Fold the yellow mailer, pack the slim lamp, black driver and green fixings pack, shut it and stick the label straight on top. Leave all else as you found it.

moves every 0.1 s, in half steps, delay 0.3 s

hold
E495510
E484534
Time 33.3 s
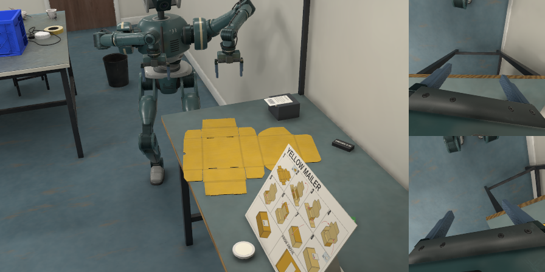C531 R426743798500600500600500506110e358700829 L517749810499600500600500507110e541682880

E469564
E460584
E460584
E471561
hold
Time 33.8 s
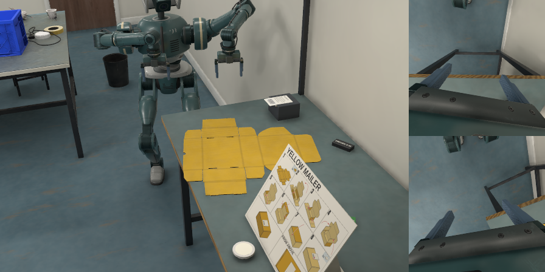C531 R426743798500600500600500506110e358700829 L517749810499600500600501507110e541682880

hold
hold
hold
hold
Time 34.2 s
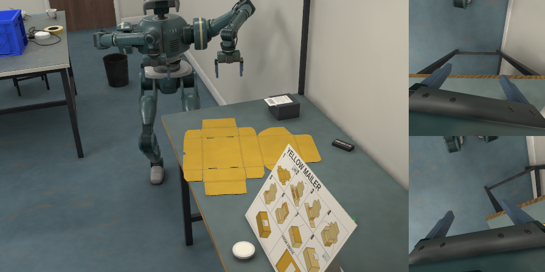C531 R426743798500600500600500506110e358700829 L517749810499600500600501507110e541682880

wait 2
R500494500 L500494500
R500482500e500482500 L500482500e500482500
R500466500e500464500 L500466500e500464500
R500452500e500454500 L500452500e500454500
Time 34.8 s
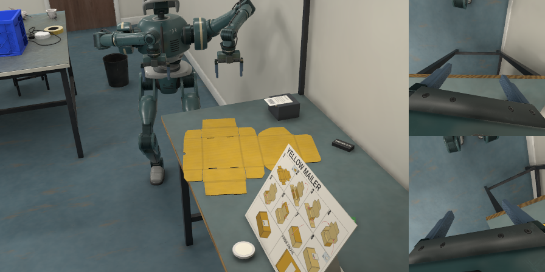C531 R426743798500600500600500506110e358700829 L517749810499600500600501507110e541682880

R500446500e502452500 L500446500e498454502
R500452500e502456500 L500452500e500456502
R500456500e500458500 L500456500e500458500
R500460500e500458500 L500460500e500458500
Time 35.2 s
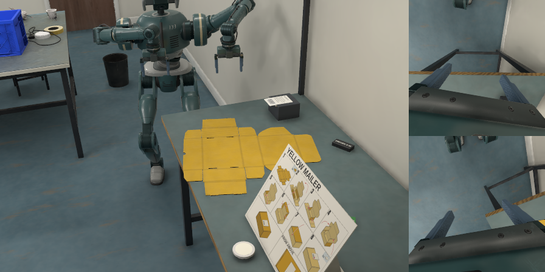C531 R426735798500600500600500506110e358694829 L517741810499600500600501507110e541676880

R500460500e500458500 L500460500e500458500
R500460500e500458500 L500460500e500458500
R500460500e500458500 L500460500e500458500
R500458500e500458500 L500458500e500458500
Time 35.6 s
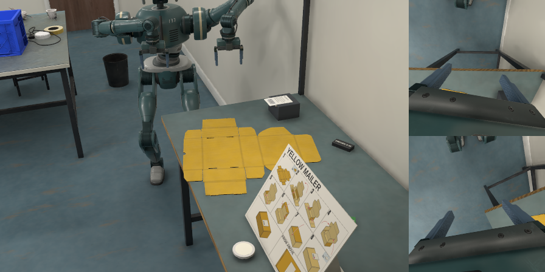C531 R426725798500600500600500506110e359685829 L517731810499600500600501507110e541666880

R500460500e500460500 L500460500e500460500
R500470500e498466498 L500470500e502464498
R500486500e498478498 L500486500e502476498
hold
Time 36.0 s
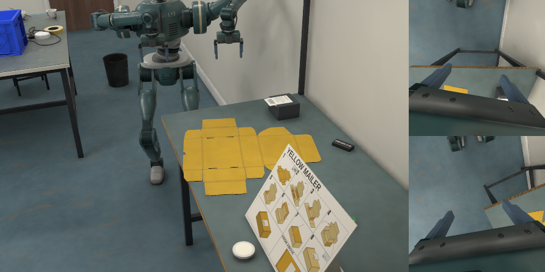C531 R426717798500600500600500506110e359676829 L517722810499600500600501507110e541658880

hold
hold
hold
hold
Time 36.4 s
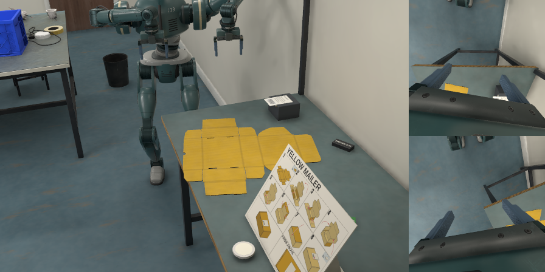C531 R426714798500600500600500506110e358671829 L517720810500600500600500507110e541652880

B501499500
B503497501
B506494503
B510491504
B513488505
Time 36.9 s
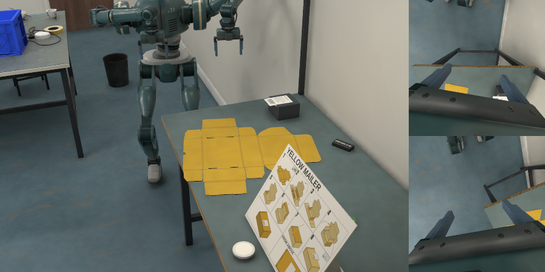C531 R426714798500600500600500506110e358671828 L517720810499600500600501507110e541653880

B515485505
B517482506
B520480508
B523478509
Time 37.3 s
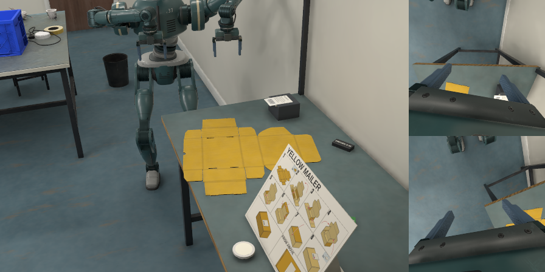C531 R424714794500600500600500507110e356671824 L515720807499600500600501508110e539652877

B526476510
B528473510
B530471511
B532469512
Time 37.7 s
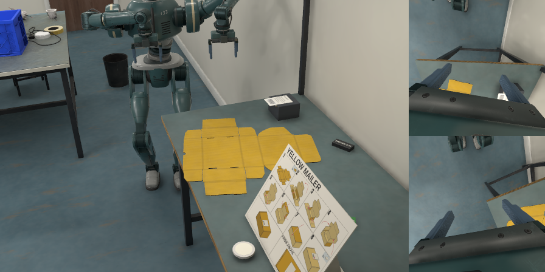C531 R419714785500600500600500510110e351671814 L510720800499600500599501510110e532652871

B534467513
B536466513
B537464514
B538463515
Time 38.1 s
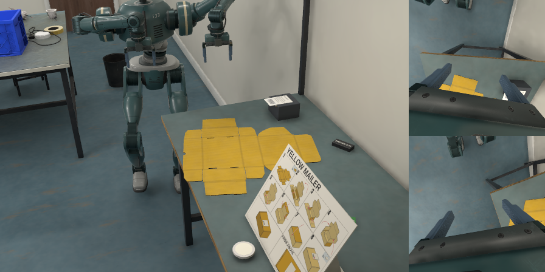C531 R413714772500600500599500513110e343671798 L503720790499600500599501513110e522652861

B540462515
B541461515
B542460515
B542460516
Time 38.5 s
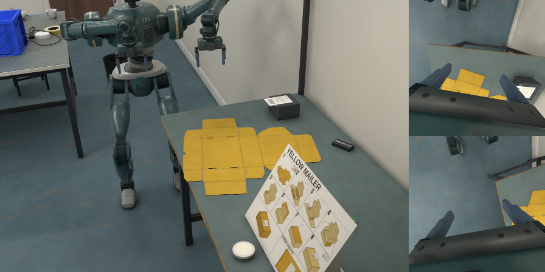C531 R405714755500600500599500517110e334671778 L494720777499600500598501517110e511652849

B542459516
B543459516
B543459516
B543460516
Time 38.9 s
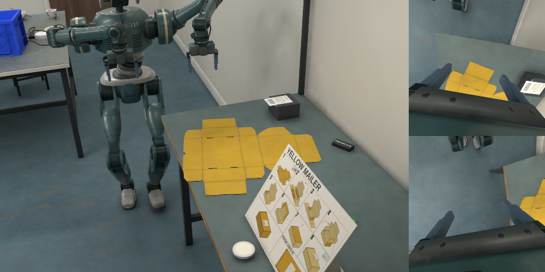C531 R397714735500600500598500521110e325671756 L485720761499600500598501522110e499652834

B542460516
B541460516
B540461515
B539462514
